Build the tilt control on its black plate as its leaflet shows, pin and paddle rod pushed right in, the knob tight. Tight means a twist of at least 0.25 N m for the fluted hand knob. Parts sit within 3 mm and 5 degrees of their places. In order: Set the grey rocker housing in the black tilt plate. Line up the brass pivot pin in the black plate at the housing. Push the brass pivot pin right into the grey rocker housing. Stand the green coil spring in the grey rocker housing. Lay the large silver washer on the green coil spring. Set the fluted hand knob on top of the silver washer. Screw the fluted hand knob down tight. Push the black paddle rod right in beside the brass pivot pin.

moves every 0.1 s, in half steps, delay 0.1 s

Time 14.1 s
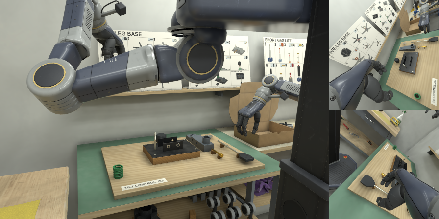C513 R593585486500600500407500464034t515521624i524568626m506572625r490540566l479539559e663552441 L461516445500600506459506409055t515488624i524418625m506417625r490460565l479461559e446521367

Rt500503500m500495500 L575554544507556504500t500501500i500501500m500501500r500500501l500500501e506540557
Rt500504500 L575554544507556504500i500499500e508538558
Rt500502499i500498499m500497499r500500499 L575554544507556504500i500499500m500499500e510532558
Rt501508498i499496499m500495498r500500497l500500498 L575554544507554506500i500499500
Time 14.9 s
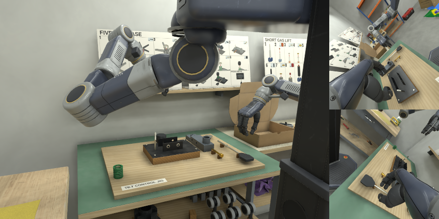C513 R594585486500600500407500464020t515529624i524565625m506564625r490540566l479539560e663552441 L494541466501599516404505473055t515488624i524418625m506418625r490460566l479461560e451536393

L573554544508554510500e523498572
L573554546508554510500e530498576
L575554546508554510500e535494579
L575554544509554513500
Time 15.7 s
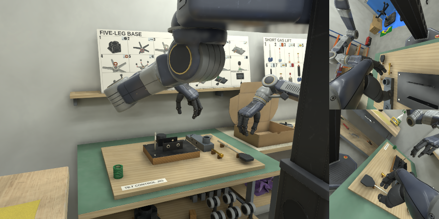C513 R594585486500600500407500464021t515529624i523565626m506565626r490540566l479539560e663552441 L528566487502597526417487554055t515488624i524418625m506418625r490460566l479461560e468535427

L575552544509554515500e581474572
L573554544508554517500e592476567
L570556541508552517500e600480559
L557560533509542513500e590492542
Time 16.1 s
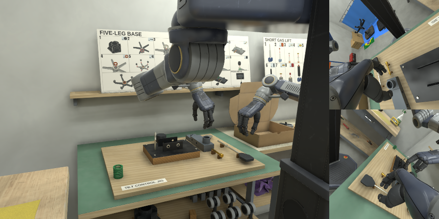C513 R594585486500600500407500464021t515529624i523565626m506565626r490540566l479539560e663552441 L544578498502595530448475582055t515488624i524418625m506418625r490460566l479461560e486529443

L542566523506530510500e575504523
L520560511505516505500e545512510
L506544501
L499524498
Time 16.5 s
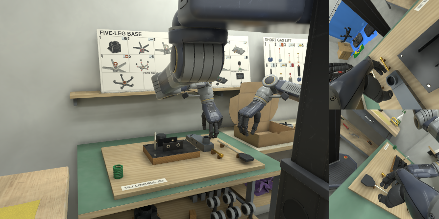C513 R594585486500600500407500464021t515529624i523565626m506565626r490540566l479539560e663552441 L552592503502594533466469589055t515488624i524418625m506418625r490460566l479461560e502530449

hold
hold
L499498498
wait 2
R497498497
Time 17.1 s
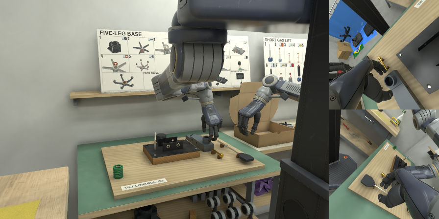C513 R594585486500600500407500464021t515529624i523565626m506565626r490540566l479539560e663552441 L552594503502594534466469589055t515488624i524418625m506418625r490460566l479461560e503531449

L497496495
hold
hold
hold
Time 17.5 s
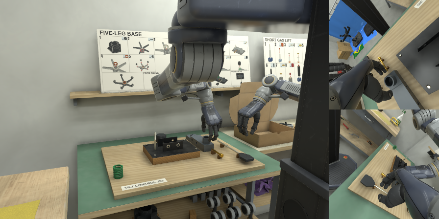C513 R594585486500600500407500464021t515529624i523565626m506565626r490540566l479539560e663552441 L552594503502594534466469589055t515488624i524418625m506418625r490460566l479461560e502531449

L499518498
L499536498
L499540498
L499536498t500496500i500504500m500504500
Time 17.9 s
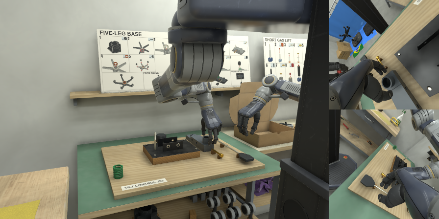C513 R594585486500600500407500464021t515529624i523565626m506565626r490540566l479539560e663552441 L552599503502594534466469589055t515488624i524418625m506418625r490460566l479461560e503533448

L499522496500500500500t500495500i500505500m500505500
L499506496t500495500i500505500m500505500
Lt500496500i500505500m500505500
Lt500501500i500505500m500505500
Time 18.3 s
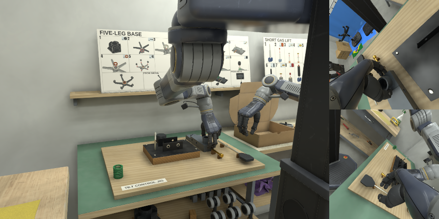C513 R594585486500600500407500464021t515529624i523565626m506565626r490540566l479539560e663552441 L552603503502594534466469589046t515485624i524423625m506423625r490460566l479461560e505535448

Li500501500m500505500
Lt501488498i499505499m500505498r500500499l500500499
Lt502474495i499510498m500509497r500500497l501500497
Lt503465491i498516497m500514495
Lr500500497
Lt503467491i498517496m499516495r500500497l501500497
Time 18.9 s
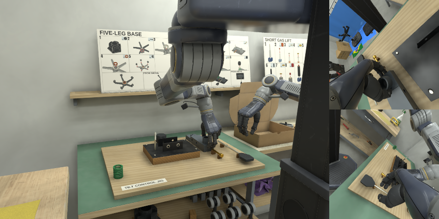C513 R594585486500600500407500464021t515529624i523565626m506565626r490540566l479539560e663552441 L552603503502594533466469589042t515482624i524425625m506426625r490460564l479461558e505535448

Li499518496
Lr500500497
Lt503467490r500500497l500500498
hold
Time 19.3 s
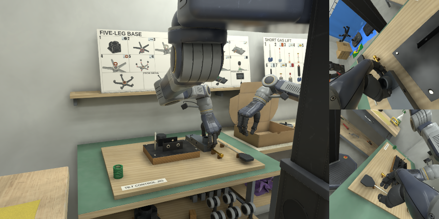C513 R594585486500600500407500464021t515529624i523565626m506565626r490540566l479539560e663552441 L552603502502594533466470589041t515482624i524425625m506426625r490460561l479461555e505535448

Lr500499497l500500498
hold
hold
L499496498r500499499l500499499
L499478498
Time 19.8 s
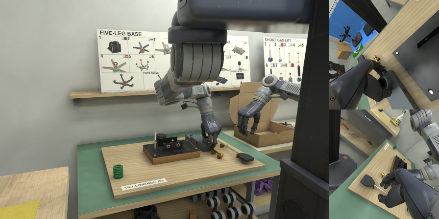C513 R594585486500600500407500464021t515529624i523565626m506565626r490540566l479539560e663552441 L552603502502594533466470589041t515482624i524425625m506426625r490459557l479461552e505535448

L499454498502498500500
L495426495502488500500r499499499l500499499e472472503
L490406489502476500500e459468500
L479410486502458500500e447478490
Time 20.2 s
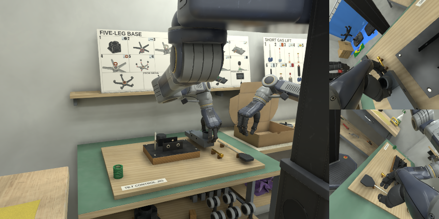C513 R594585486500600500407500464021t515529624i523565626m506565626r490540566l479539560e663552441 L552594502501595532462470588041t516481624i524425626m506426625r490458557l478460552e502532448

R495500497 L471424484502440500500e442490483
R483502496 L467436485501430502500e443492479
R468506496 L464442489501428502500e446492476
R446514494 L461454490502426500500e451498475
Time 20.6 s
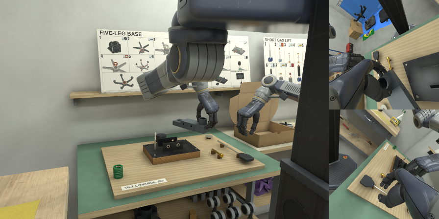C513 R592585486500600500407500464021t515529624i523565626m506565626r490540566l479539560e663552442 L545577499487594530430470565041t516481624i524425626m506426625r490458556l478459551e489529445

R423520493 L461466492500426500500e455500474
R411522492 L461478492500426500500e459504473
R407524491 L459486491501426502500t501468491r500499500l500499500e464506472
R410528489 L457494491500428502500e466508471
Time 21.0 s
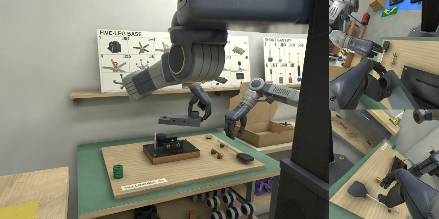C513 R577590485500600500407500464021t515529624i523564626m506565626r490540566l479539560e655553447 L536570498473595519406470517041t516481624i524425626m506426625r490458556l478459551e478529439

R421534492 L457498491500434502500e470506472
R452538494 L467508492501452504500e479508478
R483536496 L479516493501470504500e489510485
R499522498 L491512496500486502500e496506493
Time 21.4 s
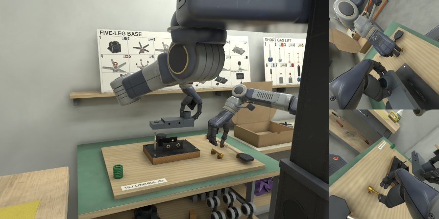C513 R560597484500600500407500464021t515529624i523565626m506565626r490540566l479539560e644554451 L527571496467594505409470472041t516481624i524425626m506426625r490457556l478458551e471531432

L500500498500496502500
hold
hold
hold
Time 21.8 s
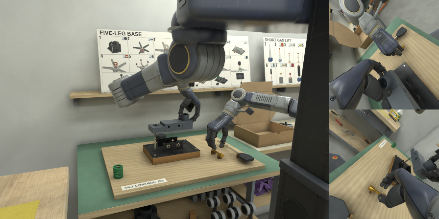C513 R560600484500600500407500464021t515529624i523564626m506565626r490540566l479539560e644555451 L525573496467594502411469466041t515481624i524425626m506426625r490457556l478458551e470532431

hold
hold
R502498499 L503496497
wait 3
L500496500498502500500
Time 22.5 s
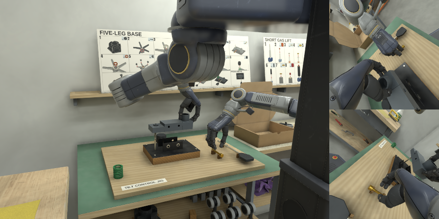C513 R560600484500600500407500464021t515529624i523564626m506565626r490540566l479539560e644555451 L526573496467594502411469466041t515481624i524425626m506426625r490457556l478458551e470532431

L499496504497504497500
L500498502
L500500498498502500500
L501502496
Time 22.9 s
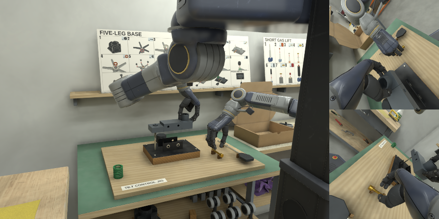C513 R560600484500600500407500464021t515529624i523564626m506565626r490540566l479539560e644555451 L525573496469595502410471468041t515481624i524425626m506426625r490457556l478458551e471533431

L501504496
L501508496
L500510498
L500506498
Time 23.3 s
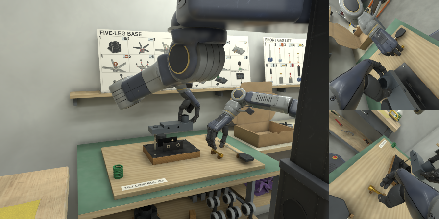C513 R560600484500600500407500464021t515529624i523564626m506565626r490540566l479539560e644555451 L525575496469595502410471468041t515481624i524425626m506426625r490457556l478458551e471534430

hold
hold
hold
L502510499503498503500
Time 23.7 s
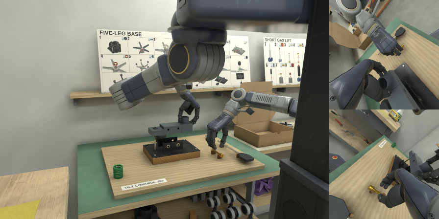C513 R560600484500600500407500464021t515529624i523564626m506565626r490540566l479539560e644555451 L525576496469595501410471468041t515481624i524425626m506426625r490457556l478458551e471534430

L502524499505498503500
L500528498
L500526498
L500522498
